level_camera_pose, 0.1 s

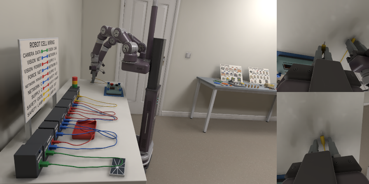R -440 506 1853, -21 98 -4, -18 0 98, 35. L -399 428 1717, 0 100 0, -16 0 99, 11. Base. Camera 1322, 3 29 96, 99 -12 0
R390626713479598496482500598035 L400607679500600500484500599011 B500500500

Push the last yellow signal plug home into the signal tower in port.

R390626713479598496482500598000 L400607679500600500484500599000
